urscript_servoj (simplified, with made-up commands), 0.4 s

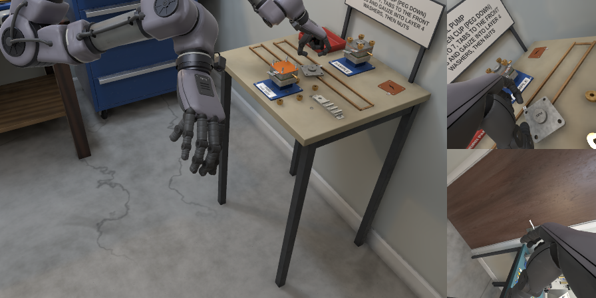R joints -17 26 135 159 94 -157, 339 -368 291, -13 -48 -87, 90 -42 10, 96, tips 15 -12 123, 26 105 124, 5 106 125, -16 106 122, -40 102 103. L joints -30 24 84 -20 -30 72, 260 489 59, 2 1 -100, -78 -63 -2, 20, tips 16 -22 109, 23 -71 109, 5 -44 74, -11 -40 66, -27 -38 59. Torso joints 734. Base. Camera 670 -828 797, -37 65 -66, 85 52 3
right: servoj([-0.2975, 0.4556, 2.3547, 2.7726, 1.6393, -2.7338])
right: rq_move(0)
right: set_thumb([0.015, -0.012, 0.123])
right: set_index([0.026, 0.105, 0.124])
right: set_middle([0.005, 0.106, 0.125])
right: set_ring([-0.016, 0.106, 0.122])
right: set_little([-0.040, 0.102, 0.103])
left: servoj([-0.5245, 0.4186, 1.4609, -0.3523, -0.5215, 1.2529])
left: rq_move(201)
left: set_thumb([0.016, -0.022, 0.109])
left: set_index([0.023, -0.071, 0.109])
left: set_middle([0.005, -0.044, 0.074])
left: set_ring([-0.011, -0.040, 0.066])
left: set_little([-0.027, -0.038, 0.059])
set_torso([0.734])
set_base([0.000, 0.000, 0.0000])

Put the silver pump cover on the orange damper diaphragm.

right: servoj([-0.2974, 0.4564, 2.3545, 2.7744, 1.6401, -2.7331])
left: servoj([-0.5104, 0.4075, 1.4393, -0.3932, -0.5380, 1.3088])
left: set_index([0.023, -0.071, 0.110])
left: set_middle([0.005, -0.043, 0.074])
set_base([0.000, 0.000, -0.0001])
